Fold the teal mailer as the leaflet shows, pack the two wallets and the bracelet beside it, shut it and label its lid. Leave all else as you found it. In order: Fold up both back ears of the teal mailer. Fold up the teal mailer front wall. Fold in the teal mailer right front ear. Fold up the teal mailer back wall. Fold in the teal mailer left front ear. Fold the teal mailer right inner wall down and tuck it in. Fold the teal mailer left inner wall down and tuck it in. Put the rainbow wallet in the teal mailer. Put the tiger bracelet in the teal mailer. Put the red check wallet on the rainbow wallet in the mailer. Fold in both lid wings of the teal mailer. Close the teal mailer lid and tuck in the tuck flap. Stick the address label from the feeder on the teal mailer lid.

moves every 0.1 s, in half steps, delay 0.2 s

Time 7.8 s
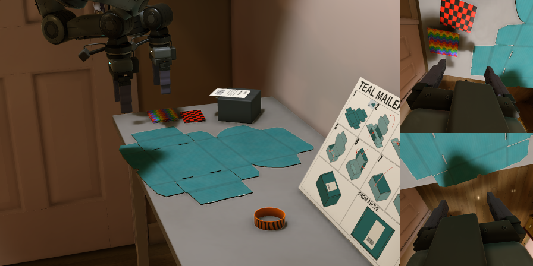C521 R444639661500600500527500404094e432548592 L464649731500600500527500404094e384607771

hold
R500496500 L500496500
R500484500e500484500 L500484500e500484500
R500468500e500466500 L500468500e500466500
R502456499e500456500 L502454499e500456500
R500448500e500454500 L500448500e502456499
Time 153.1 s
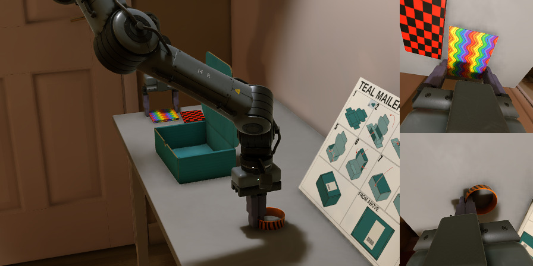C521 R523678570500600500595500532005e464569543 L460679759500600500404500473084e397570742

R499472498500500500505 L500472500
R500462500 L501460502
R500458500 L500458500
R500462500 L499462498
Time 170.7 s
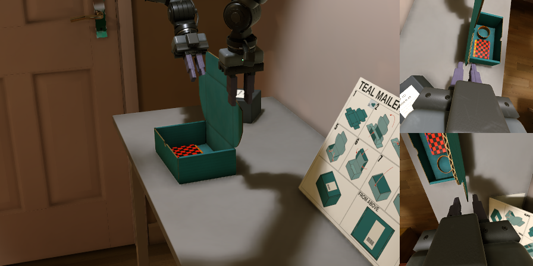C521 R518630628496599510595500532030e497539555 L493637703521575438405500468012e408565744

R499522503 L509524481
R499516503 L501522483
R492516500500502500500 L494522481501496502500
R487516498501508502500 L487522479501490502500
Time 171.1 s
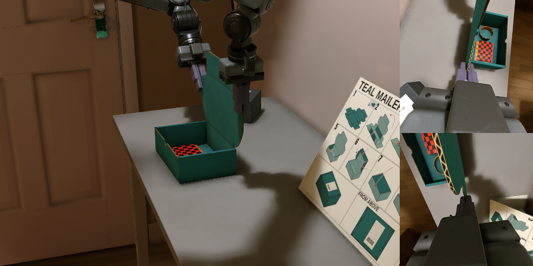C521 R519633629498599510595499532002e497540556 L496641700522575437405501468006e411566741

R480514496501518502500 L482522476501482502500
R477514495501530502500 L480524475501472502500
R472514496501544502500 L478524471501458502500
R468514498501554502500 L475522468499446504500
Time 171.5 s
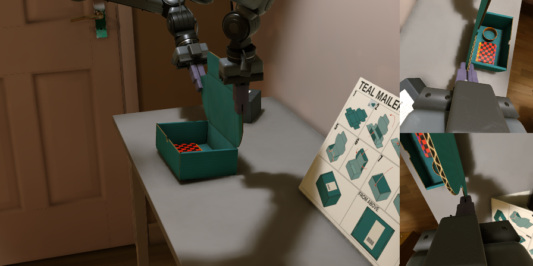C521 R518634628499599510598499518002e496542555 L495641700531575441411502455006e402569741

R461512497501560502500 L474522464499440503500
R460510500499562503500 L480520464500436500500
R459510502499562503500e489520504 L484518461499434498500
R463510508503562501500 L485516467501434496500
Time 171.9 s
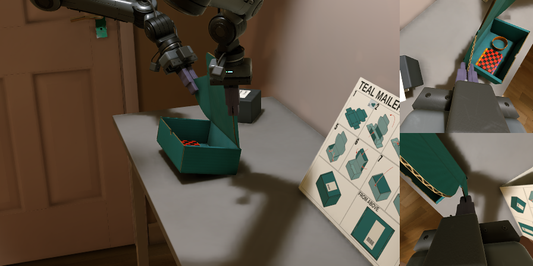C521 R512635628507599512596497474002e491546550 L490642696554574459438502421006e380575734

R463510509504562499500 L484516469500436492500
R464510511505562496500 L486516469499436490500
R466512513507562496500 L489516470499438490500
R469514514511558495500 L490516476498440488500
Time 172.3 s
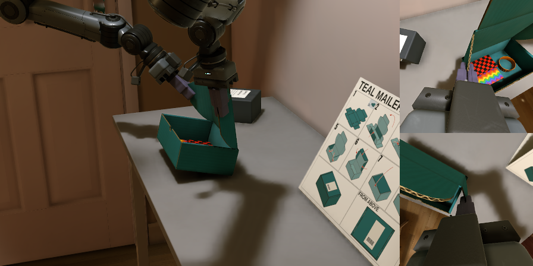C521 R505636630517598511573495432002e487552550 L488643690571569489482503402006e363580714

R471516513512552492500 L493518477499444484500
R472518511515548489500e473524494 L493520477498452482500
R474522510516540484500e476516482 L493522485500462479500
R480524508517532482500e487502479 L493524490501470477500
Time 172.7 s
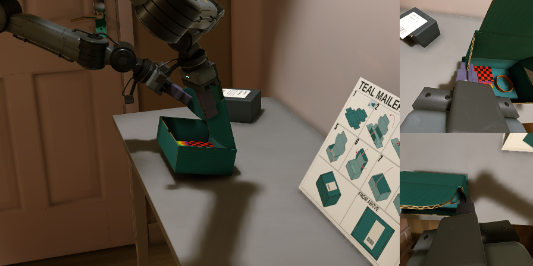C521 R499637632530595511541497409002e482558549 L485645685578559519523500403006e361582692

R481528506517520480500e514478485 L492526494505484475500
R481524500510506480500e539460505 L490520495507494475500
R480524496509498481500e548458527 L491518499509500476500
R482526495507496481500e548464552 L494518500510504478500
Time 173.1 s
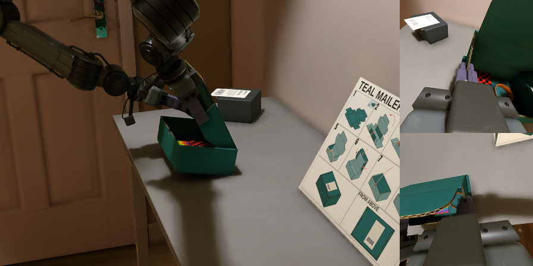C521 R495641633549586515527501404002e485553547 L483649683585542532536497407006e363582683

R484526490504494480500e543472570 L492516500510508478500
R490524488502490480500e530484575 L494514502512510479500
R495520489500490485500 L494512502512510486500
R498512492500494494500 L498506501506506494500
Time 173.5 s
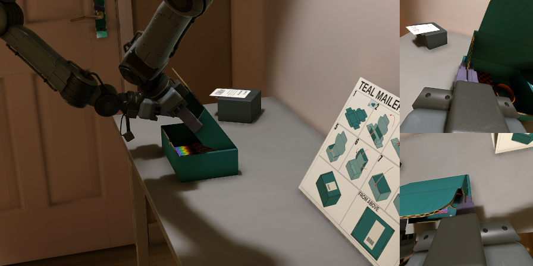C521 R492646632563575521532499405002e495546564 L481652683592525531532500405006e366583683

L499502498501502497500
hold
hold
R499500498500500500500
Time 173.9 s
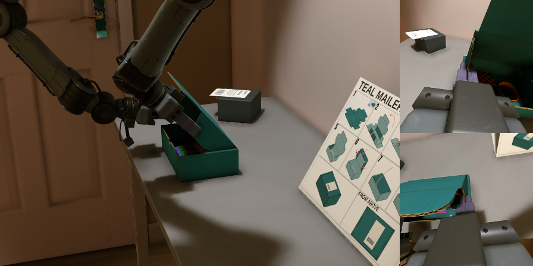C521 R491646631565573523534499406002e496545569 L481653684594521529529502404006e366583684

hold
hold
hold
R500500500500500500500
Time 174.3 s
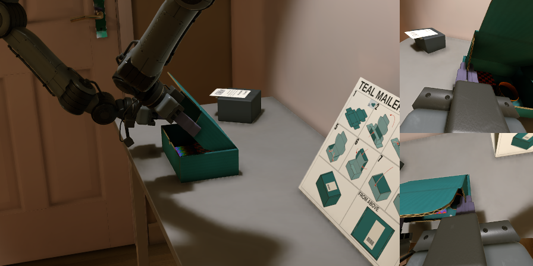C521 R491646631565573522533499406002e496546569 L481653683594521529529501404006e366583684

hold
hold
hold
R500500500500498500520
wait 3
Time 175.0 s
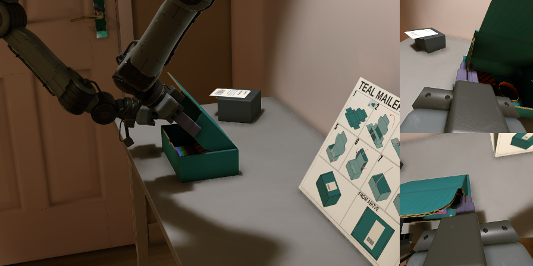C521 R491646631565573521532499405002e496546568 L481653683593521529529501404006e366583684

hold
L500500500
R500500500
R492494496498498501500
